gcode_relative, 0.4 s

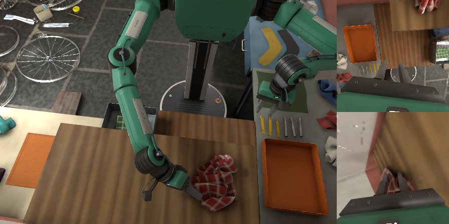R 873 -3 455, 31 75 -59, -23 -54 -81, 28. L 549 227 501, 17 -5 -98, -26 -97 1, 34. Base. Camera 1003 -67 1277, -46 -7 -88, -13 99 -1

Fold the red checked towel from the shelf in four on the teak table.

T1 G91 G1 X6.0 Y16.4 Z-0.4
T2 G91 G1 X0.1 Y0.5 Z-0.1
